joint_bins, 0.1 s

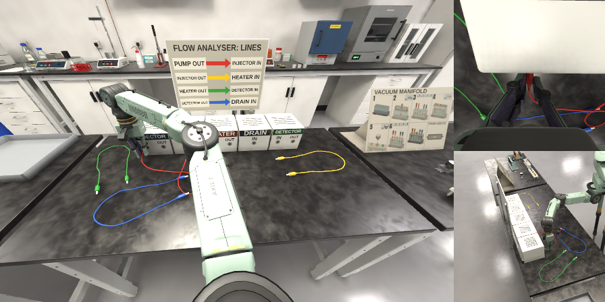R joints -22 103 -88 54 99 -100 59, 649 501 851, 0 0 -100, 31 -95 0, 12. Torso joints 531. Base. Head 14 39. Camera 239 20 1272, 75 18 -63, 24 -97 0

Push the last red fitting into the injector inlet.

128 128 128 127 128 128 127 0 128 128 128 128 128 128
